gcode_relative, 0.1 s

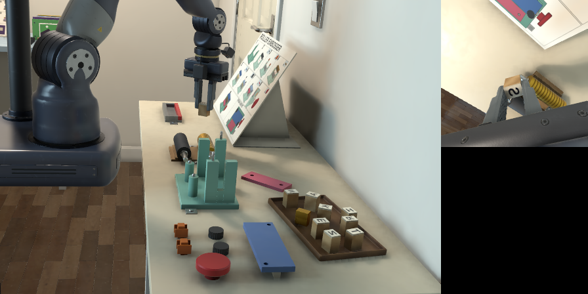R 397 235 110, 0 -1 -100, 81 -58 0, 25. Base. Camera 178 -1232 490, 17 93 -32, 98 -16 7

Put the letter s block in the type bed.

G91 G1 X-5.8 Y24.1 Z0.0 A0.0 B0.0 C4.0 S0.1
